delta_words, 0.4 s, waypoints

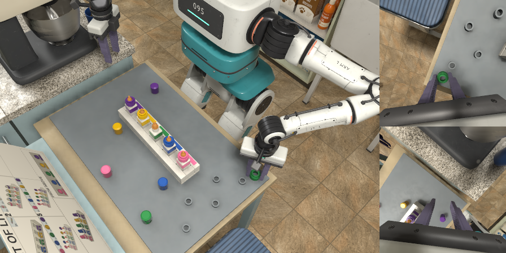R -272 842 901, 0 100 0, 33 0 94, 48. L 222 994 504, 0 100 0, -95 0 33, 34. Base. Camera 1019, 1 82 57, 100 -1 0

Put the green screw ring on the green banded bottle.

R right 0 L left 5 up 28 away 2 ccw 4 close 10 B500500500
